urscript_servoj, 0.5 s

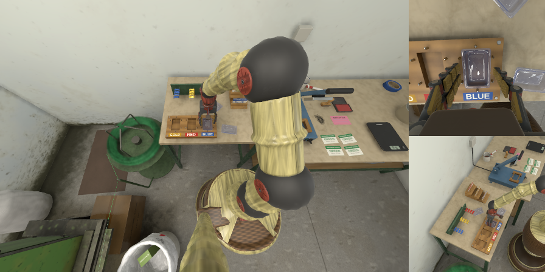R joints -14 7 31 104 0 37 18, 506 117 857, 0 0 -100, -8 -100 0, 73. Torso joints 138. Base. Camera 39 187 1608, 44 -5 -90, -10 -99 0
servoj([-0.2403, 0.1259, 0.5455, 1.8165, -0.0012, 0.6466, 0.3216])
rq_move(115)
set_torso([0.138])
set_base([0.000, 0.000, 0.0000])

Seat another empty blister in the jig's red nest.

servoj([-0.1448, 0.2353, 0.4647, 1.6394, 0.0022, 0.7945, -0.1824])
rq_move(105)
set_base([0.000, 0.000, 0.0001])
